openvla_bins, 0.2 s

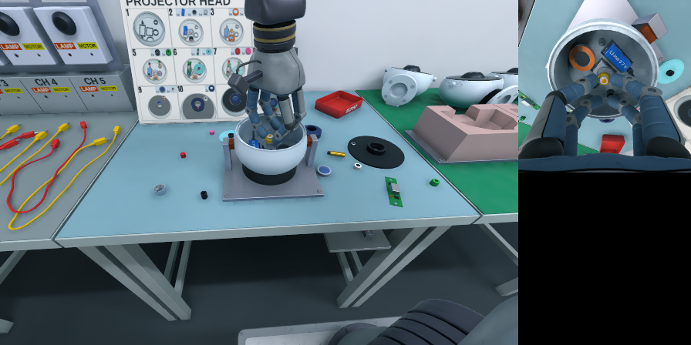R 33 -85 412, 7 67 74, -75 -45 48, 15, tips 19 -16 147, 18 15 146, -18 11 145, -18 -11 146. Base. Head -4 43. Camera 1071, 0 -73 -68

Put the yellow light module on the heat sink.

128 132 132 128 128 127 0 128 128 128 128 128 128 128 128 128 128 128 128 128 128 128 128 128
